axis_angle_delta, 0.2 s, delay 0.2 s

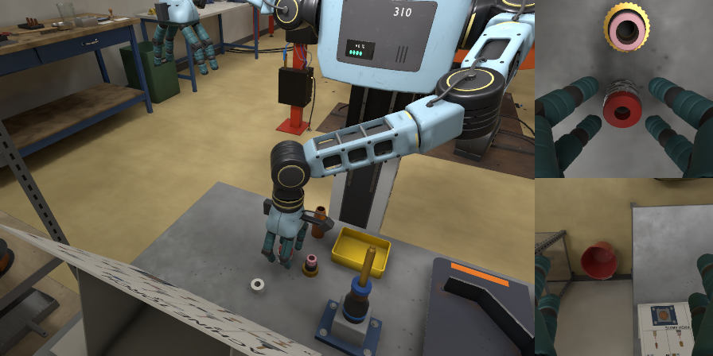R 365 -372 347, 0 0 -100, 0 100 0, 112, tips 19 -66 131, 19 66 131, -19 66 131, -19 -66 131. L 502 -46 31, 0 0 -100, 100 1 0, 38, tips 18 27 131, 19 -27 131, -19 -27 131, -19 27 131. Base. Camera 914 136 554, -71 -39 -59, -48 88 0

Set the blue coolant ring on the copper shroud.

right position: 0.0 0.0 0.0; rotation: 0.78 -0.62 0.05 0.1; thumb: 0.0 0.0 0.0; index: 0.0 0.0 0.0; middle: 0.0 0.0 0.0; ring: 0.0 0.0 0.0
left position: 0.7 0.4 9.6; rotation: 0.44 -0.06 -0.90 21.7; gripper: 3.8; thumb: 0.0 0.0 0.0; index: 0.0 0.0 0.0; middle: 0.0 0.0 0.0; ring: 0.0 0.0 0.0
base: 0.0 0.0 0.0
